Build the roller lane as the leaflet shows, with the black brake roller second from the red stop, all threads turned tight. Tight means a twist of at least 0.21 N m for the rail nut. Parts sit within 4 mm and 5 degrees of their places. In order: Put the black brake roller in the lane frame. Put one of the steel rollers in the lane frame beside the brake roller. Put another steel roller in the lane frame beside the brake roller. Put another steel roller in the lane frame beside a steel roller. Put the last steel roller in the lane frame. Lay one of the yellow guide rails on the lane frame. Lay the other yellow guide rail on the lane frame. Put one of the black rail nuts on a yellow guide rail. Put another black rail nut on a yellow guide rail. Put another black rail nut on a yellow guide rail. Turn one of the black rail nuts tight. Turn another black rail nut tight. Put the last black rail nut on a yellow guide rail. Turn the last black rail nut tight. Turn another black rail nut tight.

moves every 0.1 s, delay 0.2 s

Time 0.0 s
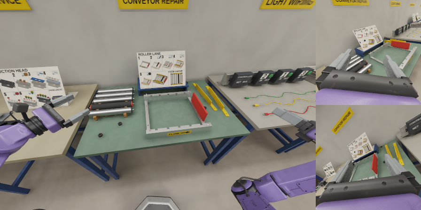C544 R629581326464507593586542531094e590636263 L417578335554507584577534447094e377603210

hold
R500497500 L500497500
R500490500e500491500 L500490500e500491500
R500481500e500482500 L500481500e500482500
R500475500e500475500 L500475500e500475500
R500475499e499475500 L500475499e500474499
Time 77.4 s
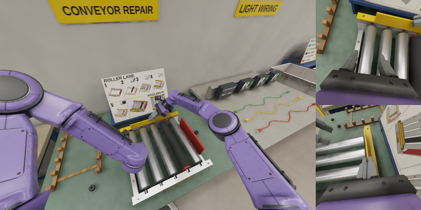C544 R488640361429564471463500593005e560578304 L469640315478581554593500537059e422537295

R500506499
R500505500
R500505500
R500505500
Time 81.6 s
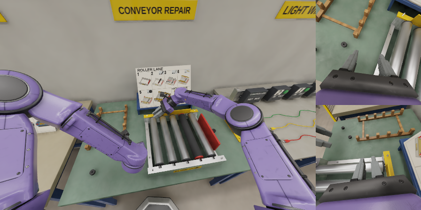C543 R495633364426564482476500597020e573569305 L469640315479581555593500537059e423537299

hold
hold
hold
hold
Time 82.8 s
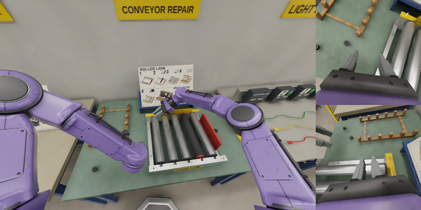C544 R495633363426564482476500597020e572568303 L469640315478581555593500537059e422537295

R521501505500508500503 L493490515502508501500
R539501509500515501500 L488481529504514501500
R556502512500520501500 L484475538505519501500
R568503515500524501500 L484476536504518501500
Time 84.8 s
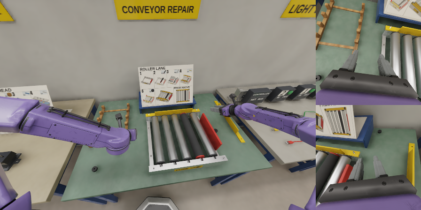C544 R606638387464559572590500545032e620564274 L462629331494577564599500510059e403533282

R573503512501525500500
R559502510501520500500
R542501507501515500500
R522500504
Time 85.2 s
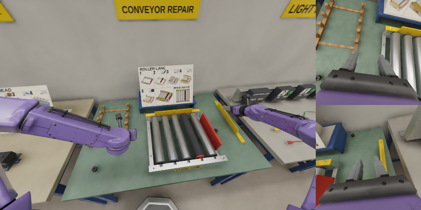C544 R633639391488558581599500515035e620567275 L462629331494577564599500510059e403533282

hold
hold
hold
hold
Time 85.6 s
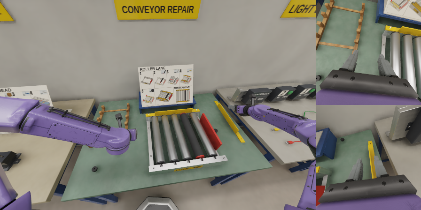C544 R641639392496557582600500505035e619569277 L462629331494577564599500510059e403533282

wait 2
R500505500499501500497
R500511500498501500500
R500521499496500500493
R500530499494500500490
R501534499494500499500
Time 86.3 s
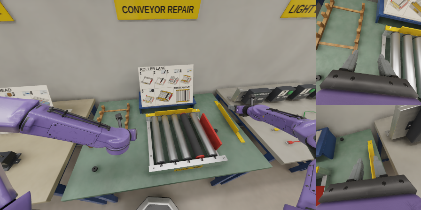C544 R641641392496558581600500504032e618570278 L462629331494577564599500510059e403533282

R500535499
R500531499498500500500
R500528499499500500500
R500520500
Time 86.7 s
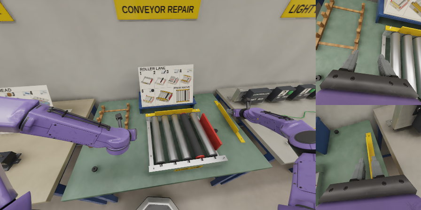C544 R641654392496564577600500505022e614578283 L462629331494577564599500510059e403533282

R500514500
hold
R500503500
hold
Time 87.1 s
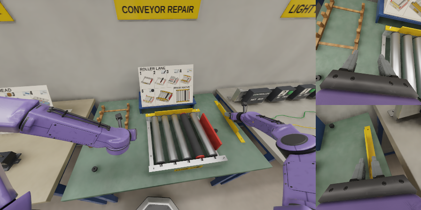C544 R641661392496564577600500505022e613583284 L462629331494577564599500510059e403533282

hold
hold
R500500500500500500478
hold
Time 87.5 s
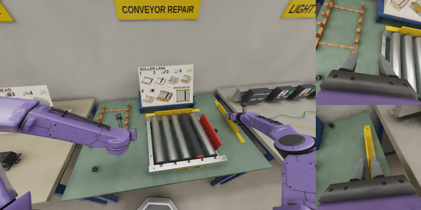C544 R641661392496564577600500505022e612584284 L462629331494577564599500510059e403533282

hold
hold
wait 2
R500490499
R500477499
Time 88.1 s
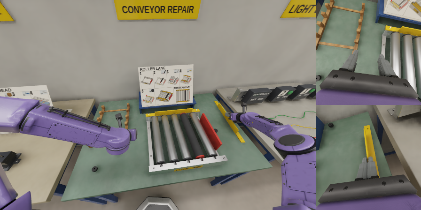C544 R641661392497564577600500504005e612584284 L462629331494577564599500510059e403533282

R500455500
R498439499500501500500
R491430493500504500500
R482434484500508500500 L499500499
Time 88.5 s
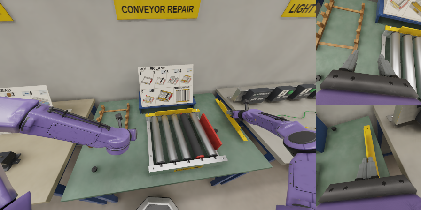C544 R641652392496564576600500505005e614577283 L462629331493577564599500510059e403533282

R469453471501514500500
R458473460501518500500
R451489452500521500500e480444483
R449496450499523500500e470450492
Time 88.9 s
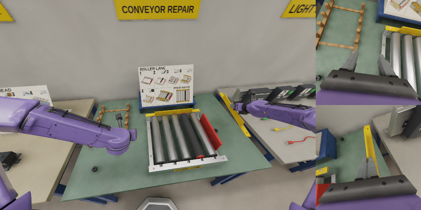C544 R633632385506564577600500492005e614553277 L462630331493577564599500511059e403533282

R448499449499524500500e463457500
R447499449499524500500e459463504
R447500448500523500500e455469507
R447500448500523500500
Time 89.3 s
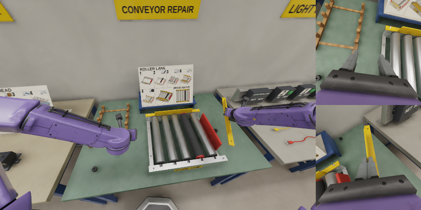C544 R615631368528564572593500464005e606535272 L462630331493577564599500511059e403533282

R447500447500523500500
R447499447499524500500
R447500447499523500500
R446500447499523500500e454494509
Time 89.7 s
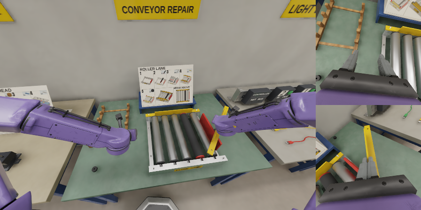C544 R597631350547564561579501438005e590525275 L462630331493577564599500511059e403533282

R446501447500523500500
R445501446500524500500
R445501446500524500500
R444500446499523500500
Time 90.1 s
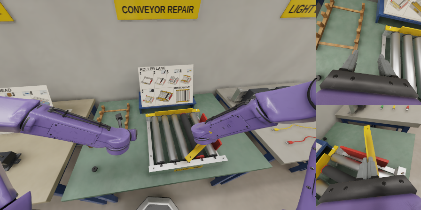C544 R578631331563564544557501418005e574522278 L462630331493577564599500511059e403533282

R445500446499523500500
R446502448500522500500
R452507454500520500500e467516513
R460513462500516500500e471519513
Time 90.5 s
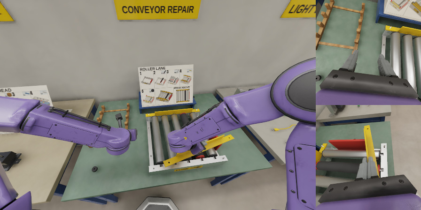C544 R558631312573564524531500405005e562524282 L462630331493577564599500511059e403533282

R475515475499510500500e480518512
R488515488e489514510
R497510496e495508506
Re498504503
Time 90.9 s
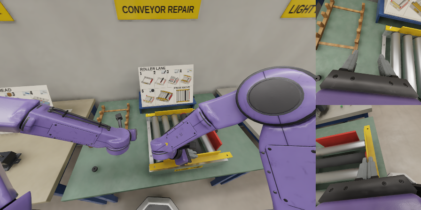C544 R546635300576564511514500401005e552530286 L462630331494577564599500510059e403533282

R499501499
hold
hold
hold
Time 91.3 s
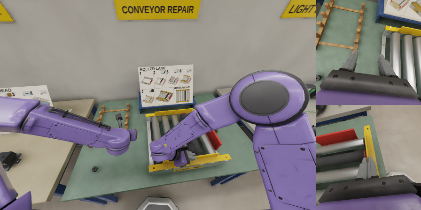C544 R545637300576564510513500401005e551532288 L462630331494577564599500510059e403533282

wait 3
R500500501
R500501503
R500503504
R499504503
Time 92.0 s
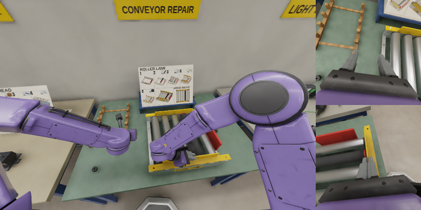C544 R545637300576564510513500401005e550533288 L462630331494577564599500510059e403533282

R499505502
R499506502
R500506502
R500506501
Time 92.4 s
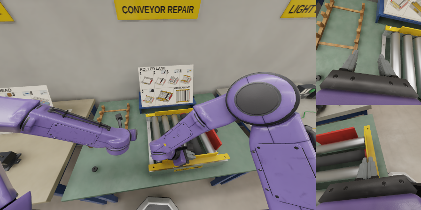C544 R545639301576564510513500401005e550534289 L462630331494577564599500510059e403533282

R500506500
R500506500
R500506500
R500506500
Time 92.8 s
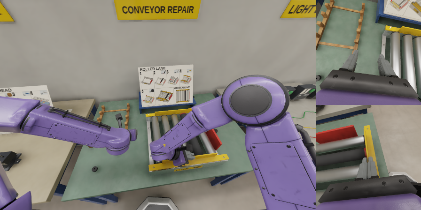C544 R545641301576564510513500401005e549536290 L462630331494577564599500510059e403533282

R499505500
R499505500
hold
hold
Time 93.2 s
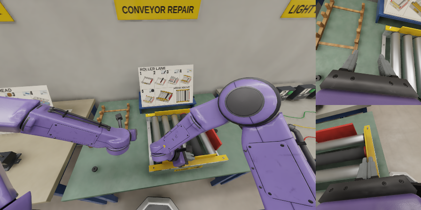C544 R545644301576564510513500401005e548538291 L462630331494577564599500510059e403533282

R500499500
hold
hold
hold
hold
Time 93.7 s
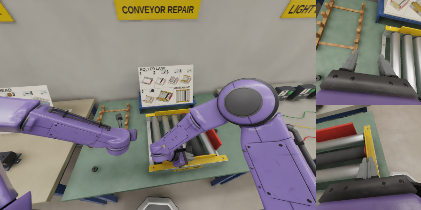C544 R545644301576564510513500401005e548538291 L462630331494577564599500510059e403533282

R500500500500500500515 L493501506500506500500
R500499500 L484504513500513500497
R499491500 L468508524501524500500
R500482501500499500500 L456511531502533499500e443525453
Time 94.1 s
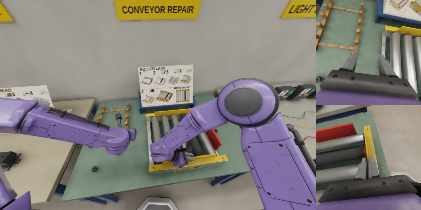C544 R545644301576564510513500401020e548538291 L461630332496577564600500507059e402534282

R508474506500491500500 L450513532503539498500e454518452
R517471513500483500500 L451514529503541498497e480502468
R527478519501474500500 L456513520503541498500
R533488523500468500500 L461511512504541498497
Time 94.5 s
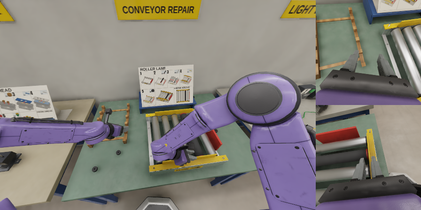C544 R547638303575564514519500402020e551534289 L446635343523575562594499467053e385541268

R531496522500469500500 L467510495503542498500
R523499517500475500500 L472513475502544498500
R513500510500484500500 L478516453501544498500e500505507
L483518435501544497495e493509501
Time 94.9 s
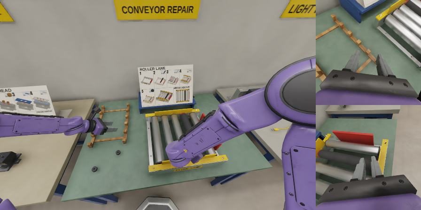C544 R557633311565565540552500415020e558524281 L431639345552572545566500425050e388535268

L486520425501541497500
L485521422500537497500
L481522424500531498500
L476523428499525498500
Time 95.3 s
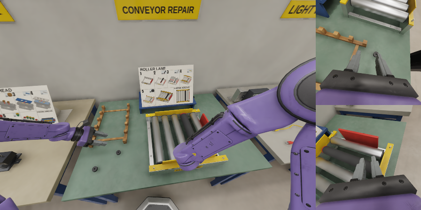C544 R560633312561565546561500420020e562522280 L425645323570570514520501402045e388537268

R500500500 L476520440499518498500
L480516456499512499497
L488510473499507500497
L496505487499504500500
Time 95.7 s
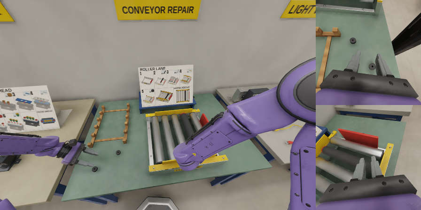C544 R560633312561565546561500420020e561522280 L416653300573568494491500400045e384540265

hold
hold
hold
hold
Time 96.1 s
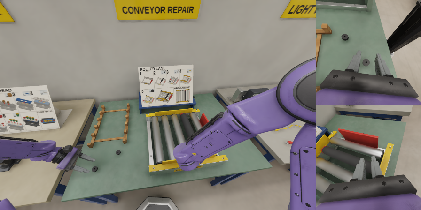C544 R560634312561565546561500420020e561522280 L414655295572568490487500401042e382542265

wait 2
L501504500
L501509500
L501518500
L500524500
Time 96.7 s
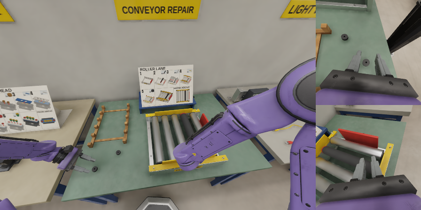C544 R560634312561565546561500420020e561522280 L414655295572568490486500401042e382542265

L500527500
L500525500
L500519500
L500513500
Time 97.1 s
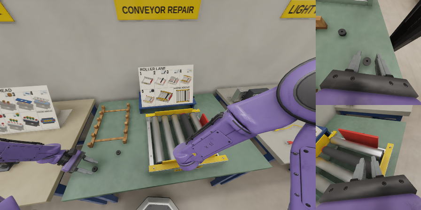C544 R560633312561565546561500420020e561522279 L414665295573568489486499401042e379550267

L500507500
hold
hold
hold
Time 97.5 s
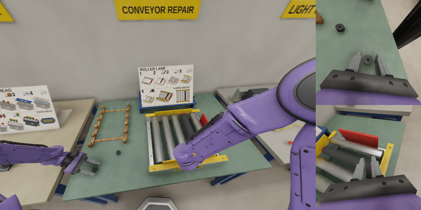C544 R560634312561565546561500420020e561522280 L414668295573568490486500401042e378553268

L500500500500500500471
hold
hold
hold
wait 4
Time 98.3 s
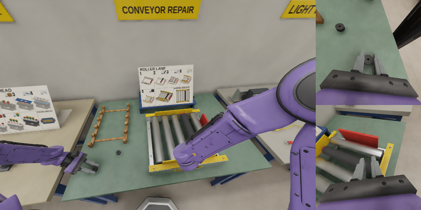C544 R560634312561565546561500420020e561522280 L414668295573568490486500401026e378554268

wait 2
L501489500
L506479500500501500500
L526471500500505500500
R501500500500499500500 L549471499500509500500
R501500500 L566474499500512500500e521477513
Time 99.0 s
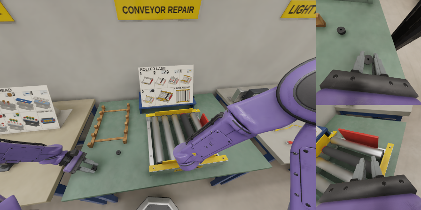C544 R560633312561564546561500420020e562522280 L416664295572568490486500401026e379551268

L572478499500514500500e522483518
L574480499500514499500
L574481498500514499500
L574481498500514499500
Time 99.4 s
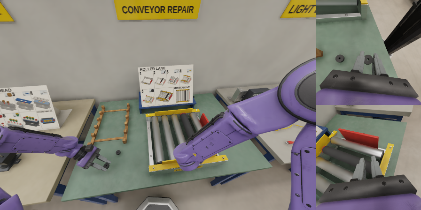C544 R560633312560564547561500421020e561522279 L438655295569569479471500404026e386542272

L575481499500514500500
L575481499500514499500
L575481499500514499500
L571483499500513499500
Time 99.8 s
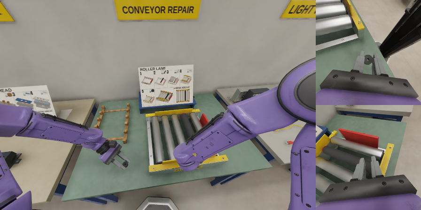C544 R560633312560564547561500421020e561522279 L465649294564569466454499411026e398538282

L564487500500511499500
L546495500500508499500
L526502500
L510504500
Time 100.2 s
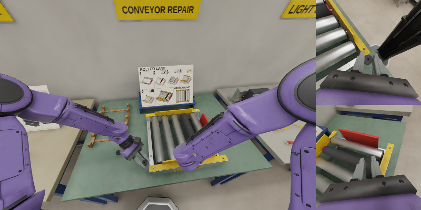C544 R560633312560564547561500421020e561522279 L489643294558569456441499419026e415536292

hold
L500501501
hold
hold
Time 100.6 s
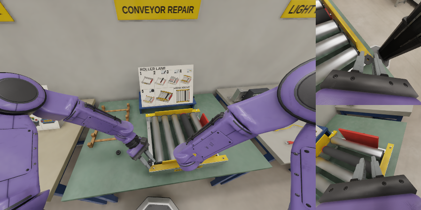C544 R560633312560564547561500421020e561522279 L493644294558568455439499421026e419538295

hold
hold
hold
hold
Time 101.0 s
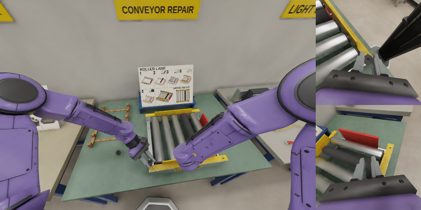C544 R560633312560565547561500421020e561522279 L493644294558568455439499421026e419538295

hold
L501500499
L502500498
L504500497
L505500496
L505500496
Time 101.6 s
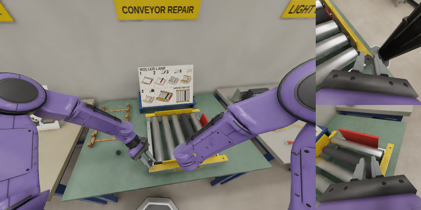C544 R560633312560564547561500421020e561522279 L493645294558568455439499421026e419538295

L505500496
L505500496
L505501495
L505502495
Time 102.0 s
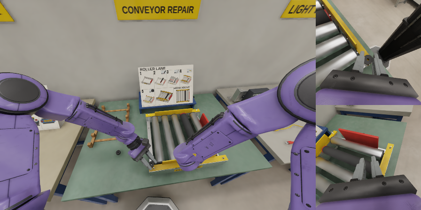C544 R560633312560564547561500421020e561522279 L495645292558568455439499421026e420538295

L505502495
L505502496
L503504498
L501506499
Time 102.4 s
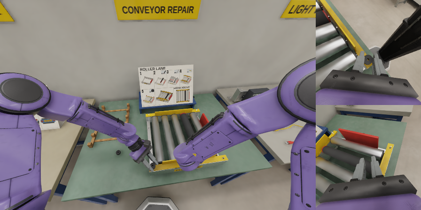C544 R560633312560564547561500421020e561522279 L497645291558568455439499421026e421539296

L500507500
L500507500
L500506500
L500505500501500500500
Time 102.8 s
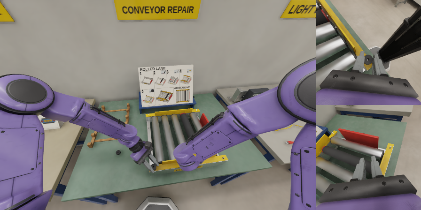C544 R560633312560564547561500421020e561522279 L497647290558568455439499421026e422540297

hold
L500500500500500500500
hold
hold
